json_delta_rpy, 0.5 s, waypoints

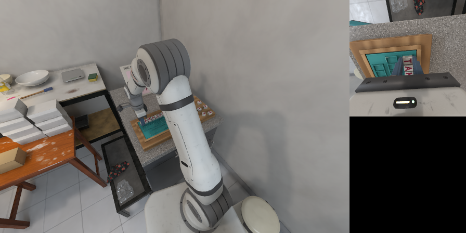R 546 166 63, 0 0 -100, 97 25 0, 25. Base. Head -17 46. Camera 0 126 637, 66 -20 -72, -29 -96 0

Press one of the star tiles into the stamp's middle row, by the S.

{"arm": {"position": {"x": 0.2, "y": 0.0, "z": 0.6}, "rotation": {"roll": 0.0, "pitch": 0.1, "yaw": 0.0}, "grip": 0.36}, "base": {"forward": -0.1, "left": 0.0, "turn_left": 0.0}}
